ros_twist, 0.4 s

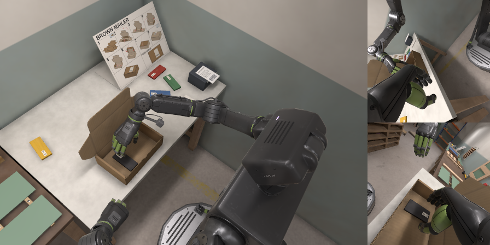R 510 24 902, 0 2 -100, -3 100 2, 60, tips 15 9 124, 21 84 125, 4 84 125, -13 85 121, -28 87 109. L 351 265 909, 33 1 -94, -1 100 0, 30, tips 15 -24 124, 21 -69 125, 4 -69 126, -13 -70 122, -28 -72 109. Base. Camera 123 365 1883, 24 -50 -83, -80 -59 13

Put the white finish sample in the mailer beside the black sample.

right_twist: {linear: {x: -0.017, y: -0.221, z: 0.007}, angular: {x: 0.00, y: 0.00, z: 0.00}}
right_gripper: {position: 0.060}
right_thumb: {thumb_x: 0.000, thumb_y: 0.000, thumb_z: 0.000}
right_index: {index_x: 0.000, index_y: 0.000, index_z: 0.000}
right_middle: {middle_x: 0.000, middle_y: 0.000, middle_z: 0.000}
right_ring: {ring_x: 0.000, ring_y: 0.000, ring_z: 0.000}
right_little: {little_x: 0.000, little_y: 0.000, little_z: 0.000}
left_twist: {linear: {x: 0.000, y: -0.001, z: 0.000}, angular: {x: 0.00, y: 0.00, z: 0.00}}
left_gripper: {position: 0.030}
left_thumb: {thumb_x: 0.000, thumb_y: 0.000, thumb_z: 0.000}
left_index: {index_x: 0.000, index_y: 0.000, index_z: 0.000}
left_middle: {middle_x: 0.000, middle_y: 0.000, middle_z: 0.000}
left_ring: {ring_x: 0.000, ring_y: 0.000, ring_z: 0.000}
left_little: {little_x: 0.000, little_y: 0.000, little_z: 0.000}
cmd_vel: {linear: {x: 0.000, y: 0.000}, angular: {z: 0.000}}
